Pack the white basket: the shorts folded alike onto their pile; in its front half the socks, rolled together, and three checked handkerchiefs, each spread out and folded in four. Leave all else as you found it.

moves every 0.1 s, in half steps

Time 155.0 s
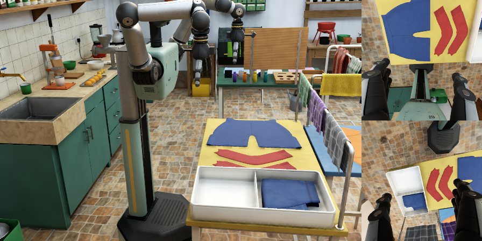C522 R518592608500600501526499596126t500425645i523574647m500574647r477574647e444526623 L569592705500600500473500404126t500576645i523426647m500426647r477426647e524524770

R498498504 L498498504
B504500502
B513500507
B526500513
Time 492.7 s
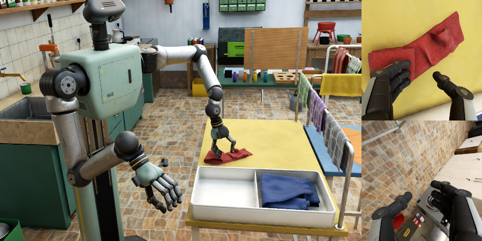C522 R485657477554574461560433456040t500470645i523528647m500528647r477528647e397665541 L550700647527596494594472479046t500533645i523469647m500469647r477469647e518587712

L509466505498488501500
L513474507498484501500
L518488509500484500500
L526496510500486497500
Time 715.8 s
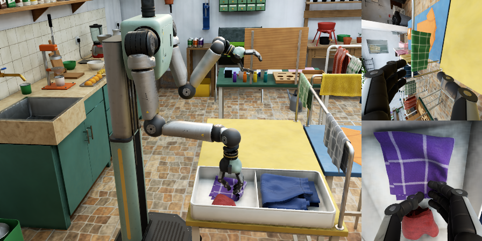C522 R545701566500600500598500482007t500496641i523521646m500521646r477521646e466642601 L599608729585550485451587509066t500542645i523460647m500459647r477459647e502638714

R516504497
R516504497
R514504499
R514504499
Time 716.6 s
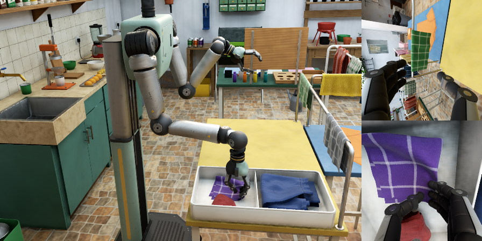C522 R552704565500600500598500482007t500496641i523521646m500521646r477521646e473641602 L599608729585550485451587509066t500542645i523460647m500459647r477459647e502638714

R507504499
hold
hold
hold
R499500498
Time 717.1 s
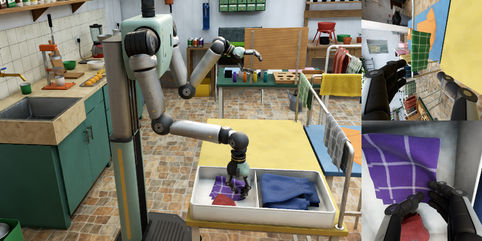C522 R553705565500600500598500482007t500496641i523521646m500521646r477521646e474640602 L599608729585550485451587509066t500542645i523460647m500459647r477459647e502638714

R500502500
R500502500
R498504501
R498504501499498498500
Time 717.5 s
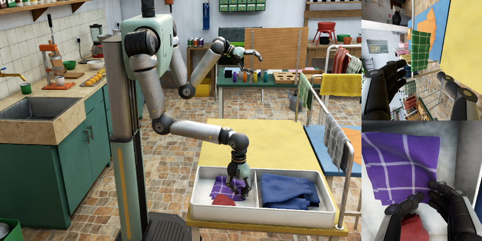C522 R553706565500600500598500482007t500496641i523521646m500521646r477521646e475640602 L599608729585550485451586509066t500542645i523460647m500459647r477459647e502638714

R497504500
R497504500
R500504500
R500504500
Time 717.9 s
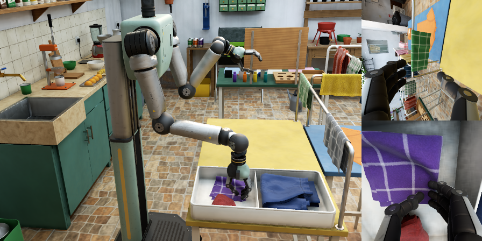C522 R553707565500600500599500483007t500496641i523521646m500521646r477521646e475640603 L599608729585550485451587509066t500542645i523460647m500459647r477459647e502638714

R500504500
R498498501
Rr500501501
hold
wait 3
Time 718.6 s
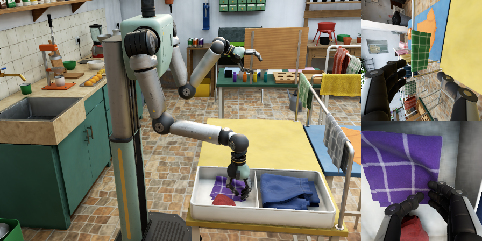C522 R553707565500600500599499483007t500496641i523521646m500521646r477521647e475640603 L599608729585550485451587509066t500542645i523460647m500459647r477459647e502638714

R497492500
R498482501
R498476501
R497474500
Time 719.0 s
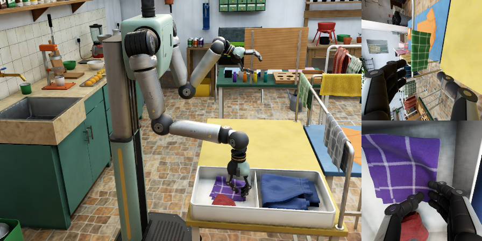C522 R553703565500600500599499483007t500496641i523521646m500521646r477521647e474640602 L599608729585550485451587509066t500542645i523460647m500459647r477459647e502638714

R497470500
R498468501500500497500
R498466504501500494500
R496462508499500493500
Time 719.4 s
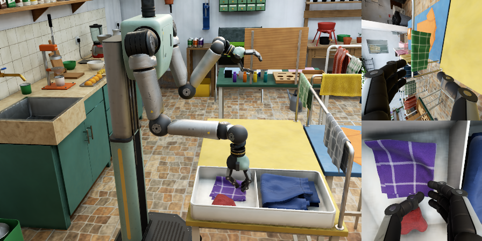C522 R553696565503600500599497483007t500496641i523521646m500521646r477521647e472641600 L599608729585550485451587509066t500542645i523460647m500459647r477459647e502638714

R494456512499500493500
R495454517499502493500
R495452519498502491500
R496448521498500491500
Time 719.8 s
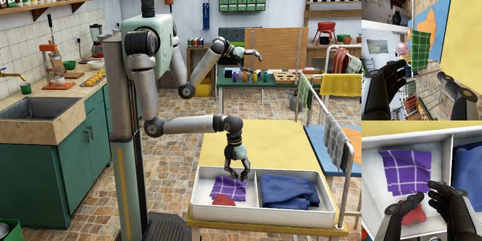C522 R553687568509600498598491482007t500496641i523521646m500521646r477521647e466641598 L599608729585550485451587509066t500542645i523460647m500459647r477459647e502638714

R495444522499500493500
R493446523499500493500
R494466515
hold
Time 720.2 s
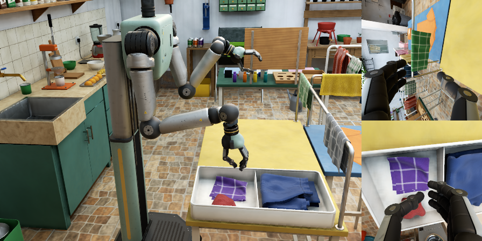C522 R552677573514599498598486483007t500496641i523521646m500521646r477521647e462641594 L599608729585550485451587509066t500542645i523460647m500459647r477459647e502638714

hold
hold
hold
hold
L499494498502502499500
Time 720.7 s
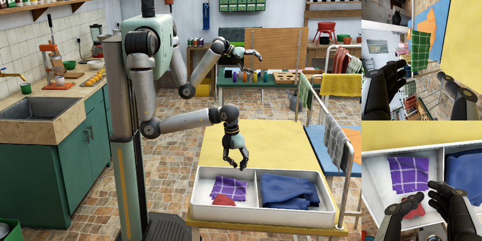C522 R552677572513599498598486483007t500496641i523521646m500521646r477521647e463641594 L599608729585550485451587509066t500542645i523460647m500459647r477459647e502638714

L503486495507504497500
L510476487515508493500
L515466480522514492500
L520454471530520489500
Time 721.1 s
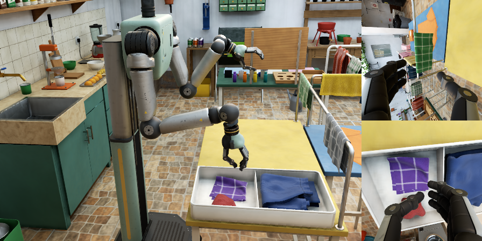C522 R552677572513599498598486483007t500496641i523521646m500521646r477521647e463641594 L601604727586548485454587518066t500542645i523460647m500459647r477459647e504637717

L524442463539524484500
R498498501 L525430452546528481500
L522426441554530477500e535486515
L519418428560534472500e537484511
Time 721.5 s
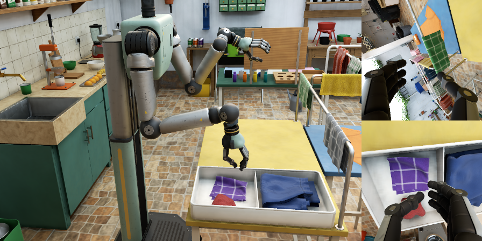C522 R552677573513599498598486483007t500496641i523521646m500521646r477521647e463641594 L607590716589542483474577558066t500542645i523460647m500459647r477459647e512635724

L515414413567536469500e542480517
L508418401576538467500e543476525
L498426392581540463500e543472525
L488438379587544461500e544470523
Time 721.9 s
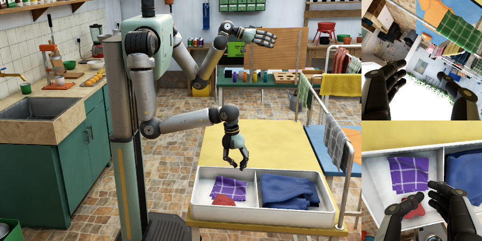C522 R552677573513599498598486483007t500496641i523521646m500521646r477521647e463641594 L610572695593531479510534594066t500542645i523459647m500459647r477459647e522629733

L477454372591544460500e541468526
L468478367597546458500e538466528
L458506367600548458500e534466527
L449534372606550459500e531466526
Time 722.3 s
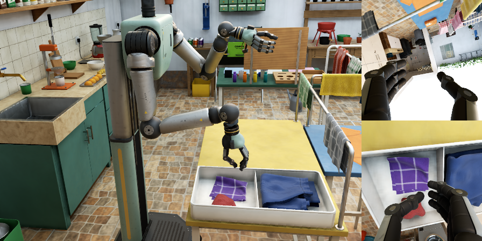C522 R552677573513599498598486483007t500496641i523521646m500521646r477521647e462641594 L606567670592524470537466586066t500542645i523459647m500459647r477459647e533618744

L443560387605548462500e527464524
L440582402606548463500
L439594421608548465500
L444598440609548464500
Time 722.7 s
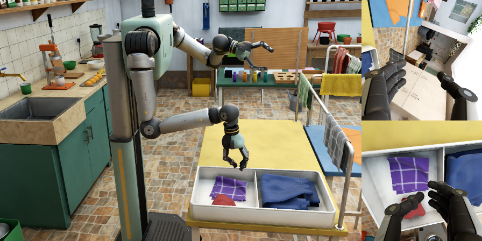C522 R552677573513599498598486483007t500496641i523521646m500521646r477521647e462641594 L593585645586529458534406505066t500542645i523459647m500459647r477459647e543605751

L449596459610546461500
L458590480610542458500
L473580501609536456500
L486572521607534455500e527450489
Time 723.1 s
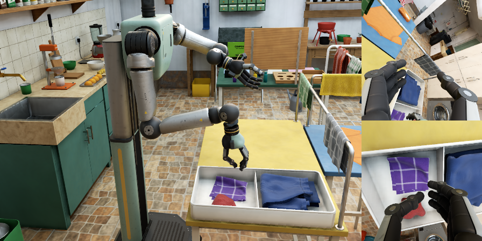C522 R552677572513599498598486483007t500496641i523521646m500521646r477521647e462641594 L585605640584537461495433426066t500542645i523459647m500459647r477459647e551591749

L500560536606532456500e526446497
L513548551603528456500e522442495
L523536561599524457500e519440495
L531526567596520456500e516440497
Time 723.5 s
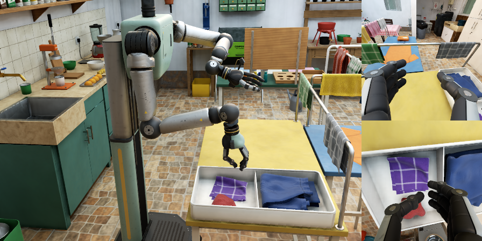C522 R552677573513599498598486483007t500496641i523521646m500521646r477521647e462641594 L588616650589533470465511407066t500542645i523459647m500459647r477459647e557577748

L536516571591518460500e513444500
L538504572585514462500e508446501
L538494570578510466500e506448501
L534486565570508469500
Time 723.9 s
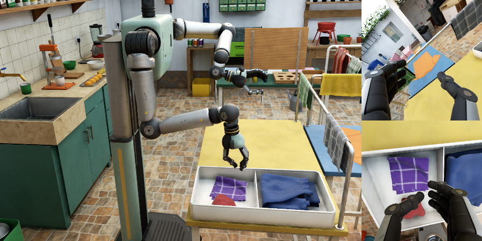C522 R552677572513599498598486483007t500496641i523521646m500521646r477521647e462641594 L596617666595522478469574441066t500542645i523459647m500459647r477459647e559563748

L533482561566508473500
L531480555560506475500
L526480548549502478500e498466501
L521482539540500483500
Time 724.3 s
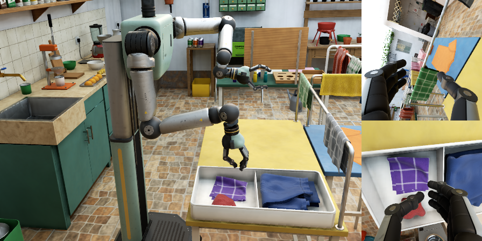C522 R552677573513599498598486483007t500496641i523521646m500521646r477521647e462641594 L603614677597514481482596478066t500542645i523459647m500459647r477459647e560555748

L515482532531500488500
L509486524524502491500
L504490515515500493500
L502494506
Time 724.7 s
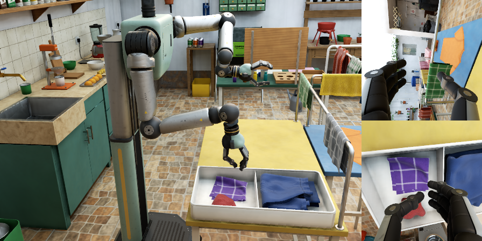C522 R552677573513599498598486483007t500496641i523521646m500521646r477521647e462641594 L606611683598509482491600501066t500542645i523459647m500459647r477459647e559551749

hold
L497498500500500500500
hold
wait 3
L494500502
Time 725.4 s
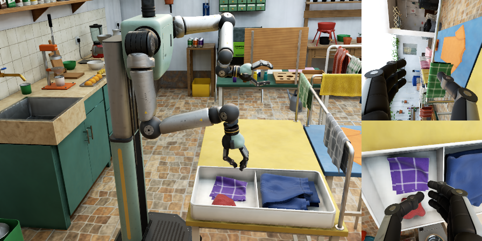C522 R552677573513599498598486483007t500496641i523521646m500521646r477521647e462641594 L607611683598509483491600501066t500542645i523459647m500459647r477459647e559551749

hold
hold
hold
R500496500499500498500
R510490500496500495500
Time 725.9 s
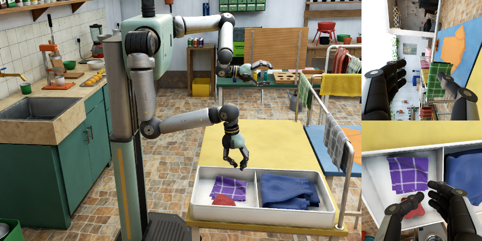C522 R552677572514599497597485483007t500496641i523521646m500521646r477521647e462641594 L606611684598509483491600501066t500542645i523459647m500459647r477459647e559552750

R528478500491502489500
R550464501485502481500e521492475
R565450504480502475500
R577434507477504468500
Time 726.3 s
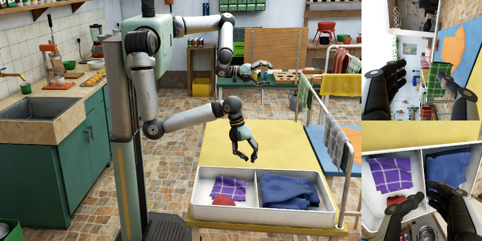C522 R565668573529594485594469484007t500496641i523521646m500521646r477521647e466639589 L606611684598509483491600501066t500542645i523459647m500459647r477459647e559552749

R582424513476504460500
R588410524475502453500
R583402533477500449500
R575396545482498445500e534478460
